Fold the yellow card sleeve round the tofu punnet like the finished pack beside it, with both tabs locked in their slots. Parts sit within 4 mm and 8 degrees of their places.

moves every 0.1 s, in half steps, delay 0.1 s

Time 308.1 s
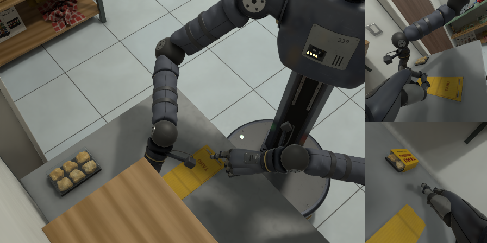C559 R479812372501600500441500419000t564596580i523581605m504585611r486578606l468568591e494769473 L539800390475596509595526481000t532422594i528394624m505460564r490462559l478462555e652777375

R501518503499500502500 L481566544473522487500
L486564534481516490500
L493558517491508495500
L500540504
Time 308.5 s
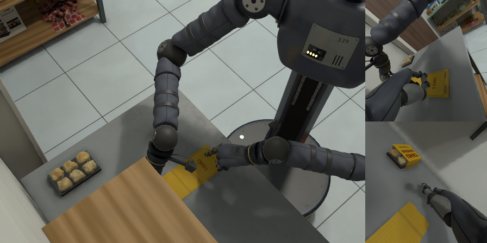C559 R479815372500600500441500419000t564596580i523581605m504584611r486578606l468568591e496771473 L536814397483599495593514465000t532422594i528394624m505460564r490462559l478462555e644778378

hold
L501502498
hold
hold
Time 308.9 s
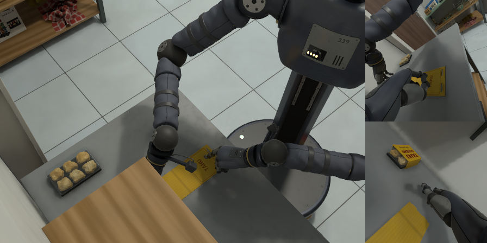C559 R479815372500600500441500419000t564596580i523581605m504584611r486578606l468568591e496771473 L536817397483598495592514464000t532422594i528394624m505460564r490462559l478462555e644779379

hold
L506520497
L510540494
L510548494
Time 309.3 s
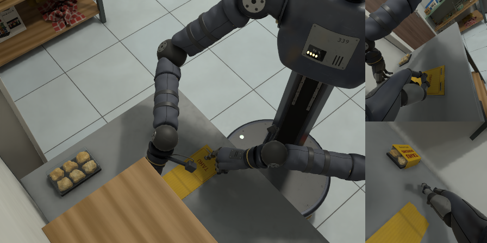C559 R479815372500600500441500419000t564596580i523581605m504584611r486578606l468568591e496771473 L536820397483598495592514464000t532422594i528394624m505460564r490462559l478462555e644779379

R501502498 L506538497
R503514499 L503530499
R505526498 L502522501
R508536498 L502522501i501497498
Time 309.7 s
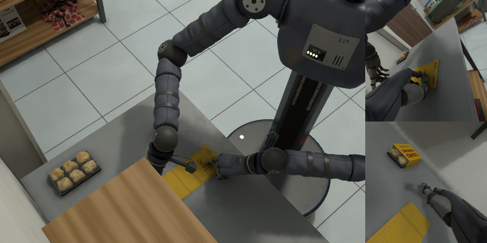C559 R479817372500600500441500419000t564596580i523581605m504584611r486578606l468568591e496771473 L537827396482598496592515464000t532422594i528393624m505460564r490462559l478462555e646781381

R506538497 L503528499i501497498
R505536496e507506495 L497530496i501498498
R502532496 L494530494i502498498
R499518497 L496526495i501501498
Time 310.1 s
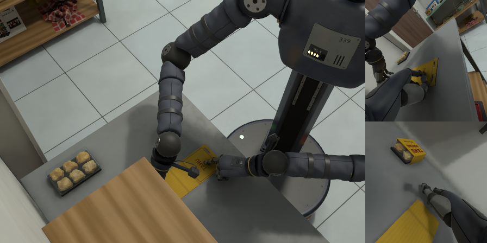C559 R481824371500600500441500419000t564596580i523581605m504584611r486578606l468568591e498773472 L537829396479598497592518465000t532422594i529386621m505460564r490462559l478462555e647781382

Li501504499
Li501504499
Li501505500
R498502499 Li500508502
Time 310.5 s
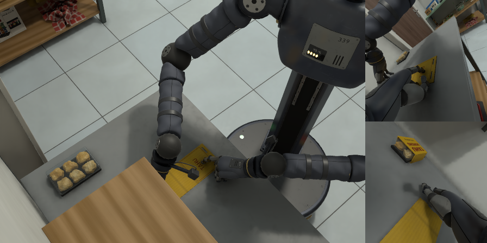C559 R481826371500600500441500419000t564596580i523581605m504584611r486578606l468568591e499773472 L536830395480598497592518465000t532422594i530380615m505460564r490462559l478462555e646781382

R491504500500498500500 Li500511504
R484506500500496500500 Li500511505
R487512502500496500500 Li500511506
R496516503 Li499512506
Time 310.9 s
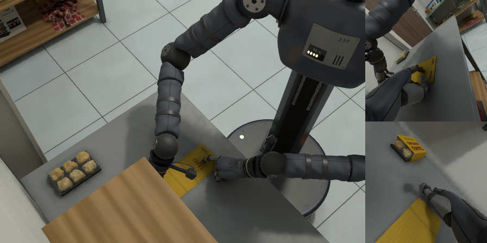C559 R479827371500600500443500418000t564596580i523581605m504585611r486578606l468568591e498773472 L536830396480598497592517465000t532422594i530380614m505460564r490462559l478462555e646781382

R505512503 Li499513507
R507504504 Li499514507
R510504507 Li499515507
R507502508 Li499515507
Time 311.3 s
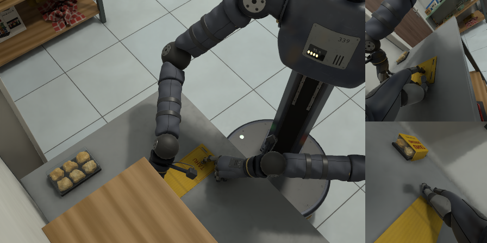C559 R480828372499600500443499418000t564596580i523581605m504585611r486578606l468568591e499773473 L536830396480598497592518465000t532422594i530382616m505460564r490462559l478462555e646781382

R505500507 Li499516507
R504496505m501496500 Li499516507
R505488503501500498500m501494500 Li499516507
R505478503502500496500m501493499 Li499517507
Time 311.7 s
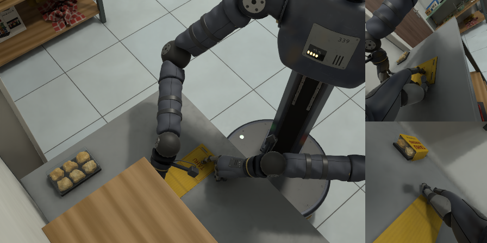C559 R481827373499600500443499418000t564596580i523581605m504589612r486578606l468568591e499773474 L536829396479598497592518465000t532422594i530383618m505460564r490462559l478462555e646781382

R506468506m501492499 Li499518507
R510458507504500497500m501490498 Li498520507
R511452508m501490498 Li497521507
R515450510502498496500m501490497 Li496520506
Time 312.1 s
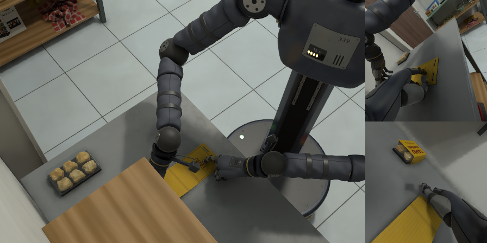C559 R482820374501600501443501418000t564596580i523581605m505588612r486578606l468568591e497772475 L536829396479598497591519464000t532422594i532387620m505460564r490462559l478462555e646781382

R519452515503498495500m500490497 Li495519506
R522454519505500496500m500489497 Li495519505
R525460521505500496500
R526468519m501489498 Li494518505
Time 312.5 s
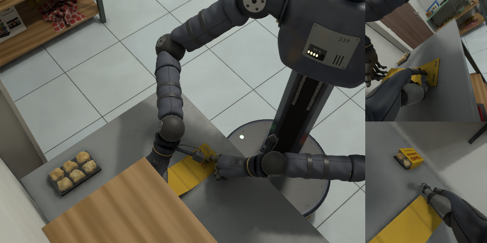C559 R486809377502600502443503418000t564596580i523581605m505586610r486578606l468568591e494769476 L536828396478598498591520464000t532422594i531390622m505460564r490462559l478462555e646781382

R516484513 Li494518504
R506498506504500497500 Li495517504
Rm500495500
Rm500497501
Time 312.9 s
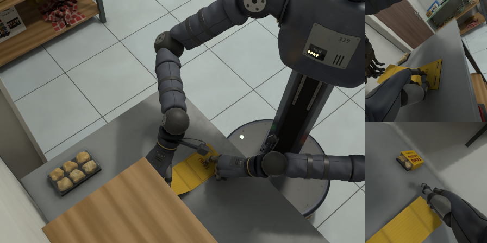C559 R489805380504600504443505418000t564596580i523581605m505578609r486578606l468568591e493768478 L536828396478597498591520464000t532422594i527392622m505460564r490462559l478462555e646781381

Rm500505502
Rm500507502 Li499516504
R496502495m500507501
R494502494 Li500515504
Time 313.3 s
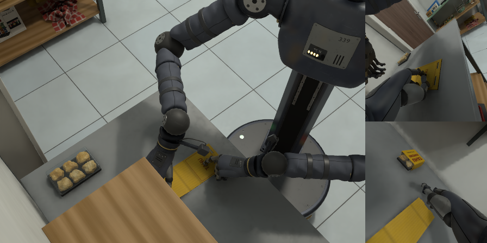C559 R489805380504600504443505418000t564596580i523581605m505582611r486578606l468568591e493768478 L536828396478597498591520464000t532422594i527392622m505460564r490462559l478462555e646781382

hold
hold
Li500515504
Li500514504
R489504492496502498500
